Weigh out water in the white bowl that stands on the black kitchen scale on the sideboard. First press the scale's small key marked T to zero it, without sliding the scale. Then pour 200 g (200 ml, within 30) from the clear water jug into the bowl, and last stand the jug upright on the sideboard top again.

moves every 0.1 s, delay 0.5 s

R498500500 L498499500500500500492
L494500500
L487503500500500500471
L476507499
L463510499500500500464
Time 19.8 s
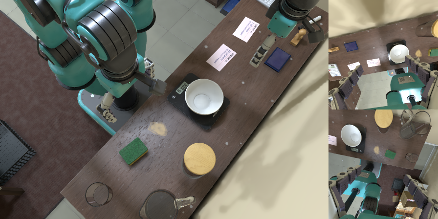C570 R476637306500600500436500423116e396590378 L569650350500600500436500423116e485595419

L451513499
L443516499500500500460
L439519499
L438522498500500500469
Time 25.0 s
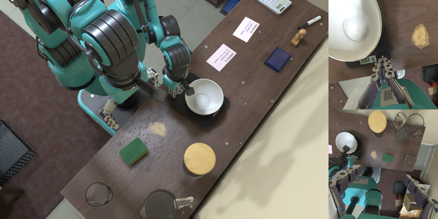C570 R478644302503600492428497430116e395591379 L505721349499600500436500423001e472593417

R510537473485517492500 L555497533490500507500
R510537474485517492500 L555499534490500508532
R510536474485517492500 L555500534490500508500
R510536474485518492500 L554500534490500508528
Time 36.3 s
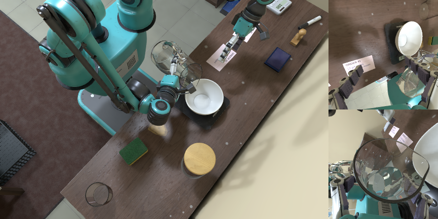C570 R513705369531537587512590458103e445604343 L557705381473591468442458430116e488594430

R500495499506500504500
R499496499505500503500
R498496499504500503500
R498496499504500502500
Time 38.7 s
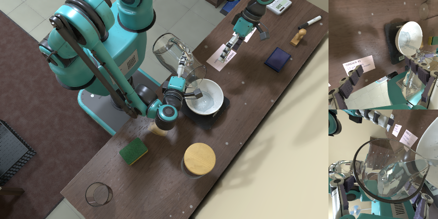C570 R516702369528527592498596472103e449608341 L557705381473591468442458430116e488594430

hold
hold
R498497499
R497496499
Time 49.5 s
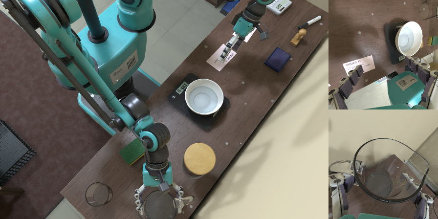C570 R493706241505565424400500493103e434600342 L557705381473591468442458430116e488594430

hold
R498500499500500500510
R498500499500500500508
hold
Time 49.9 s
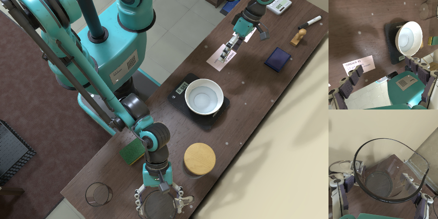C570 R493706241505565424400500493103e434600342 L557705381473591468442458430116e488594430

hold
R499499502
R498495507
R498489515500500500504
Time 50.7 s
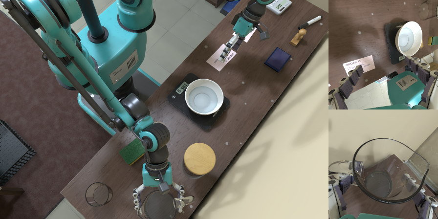C570 R493706241505565424400500493111e433599342 L557705381473591468442458430116e488594430

R495462542503500500500
R495462542504500500500
R495465539505500500500
R496470533505500500500
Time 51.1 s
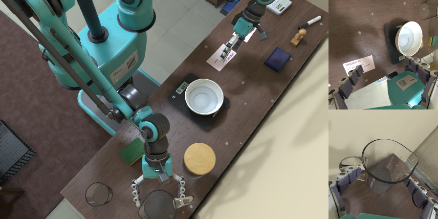C570 R493700249505565424400500493115e427595351 L557705381473591468442458430116e488594430

R497477525504500500500
R497485516
R498492508501500500500
hold
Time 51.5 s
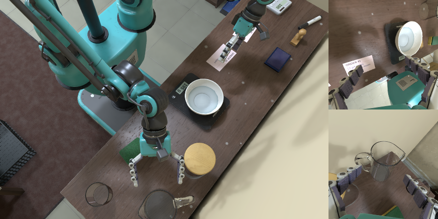C570 R492687264505567426400500493115e413590364 L557705381473591468442458430116e488594430

hold
hold
hold
hold
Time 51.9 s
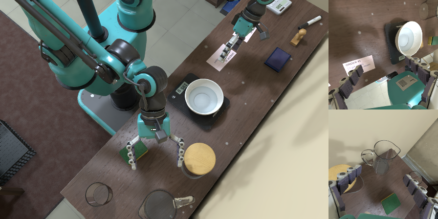C570 R491680272505570429400500493115e407590369 L557705381473591468442458430116e488594430

hold
hold
hold
hold
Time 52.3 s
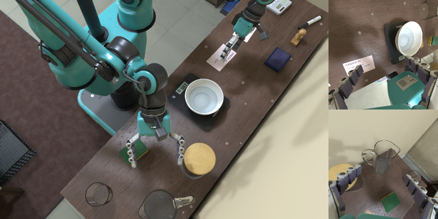C570 R491679273505571429400500493115e406590370 L557705381473591468442458430116e488594430

hold
hold
hold
hold
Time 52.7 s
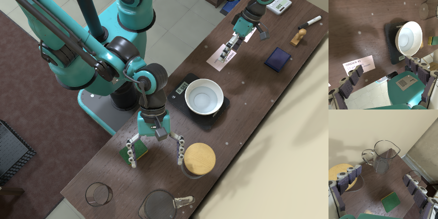C570 R491679273505571429400500493115e406590370 L557705381473591468442458430116e488594430

hold
hold
hold
hold
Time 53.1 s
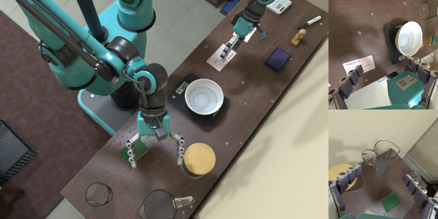C570 R491679273505571429400500493115e406590370 L557705381473591468442458430116e488594430

hold
hold
hold
hold
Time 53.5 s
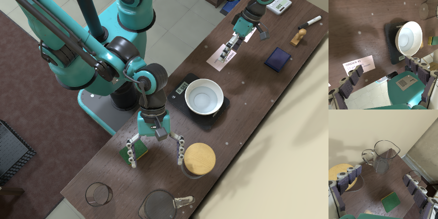C570 R491679273505571429400500493115e406590370 L557705381473591468442458430116e488594430

done
